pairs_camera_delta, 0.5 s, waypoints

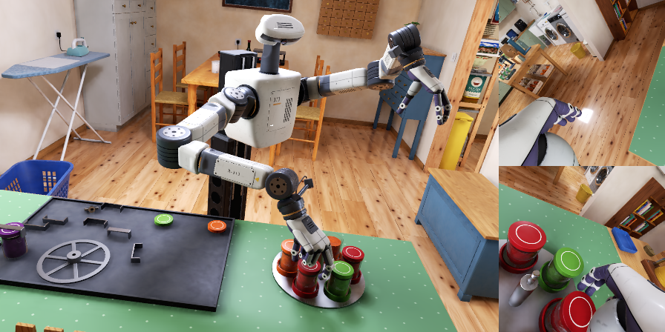R 151 250 933, -9 90 42, 76 33 -56, 67, tips 15 6 124, 24 87 125, 6 87 126, -10 40 59, -22 40 54. L 496 -148 1077, -9 91 42, -75 -33 57, 96, tips 15 12 123, 21 -106 124, 4 -106 125, -13 -107 122, -28 -104 102. Base. Camera 684, 9 -91 -42

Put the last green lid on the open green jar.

R: rotation rx=-0.2 ry=+0.1 rz=-0.4 grip=-2 thumb thumb_x=+0 thumb_y=+1 thumb_z=+0 index index_x=-1 index_y=-1 index_z=+0 middle middle_x=+0 middle_y=-1 middle_z=+0 ring ring_x=+0 ring_y=+0 ring_z=+6 little little_x=+0 little_y=-1 little_z=+6 | L: position x=+0 y=+0 z=+0 | base forward=+0 left=+0 turn_left=+0.0
